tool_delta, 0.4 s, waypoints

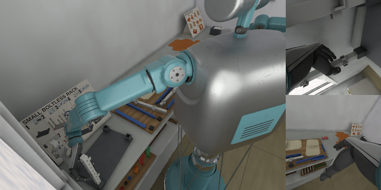R 495 481 985, -40 92 -4, -13 -2 99, 96, tips 15 -12 123, 21 106 124, 4 106 125. L -267 703 313, 80 45 -39, 45 -2 89, 33, tips 15 -23 124, 21 -71 126, 4 -72 125. Base. Camera 835, -4 65 76, 100 6 0

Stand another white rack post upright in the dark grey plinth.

Rt500500500 L503504476501499507499t501500500i501500500m500500500
